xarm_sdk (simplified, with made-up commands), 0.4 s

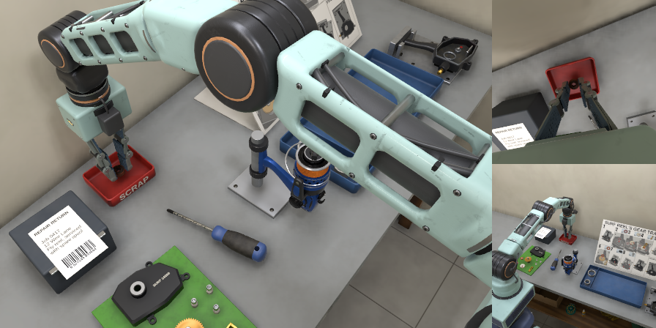R 708 57 47, 0 0 -100, 0 -100 0, 23. Base. Camera 138 285 746, 44 -44 -78, -72 -69 -2
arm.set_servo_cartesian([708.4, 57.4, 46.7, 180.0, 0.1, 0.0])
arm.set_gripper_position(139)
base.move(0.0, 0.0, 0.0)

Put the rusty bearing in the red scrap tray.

arm.set_servo_cartesian([707.9, 56.9, 26.8, 180.0, 0.0, 0.0])
arm.set_gripper_position(0)
base.move(-0.1, 0.0, 0.0)
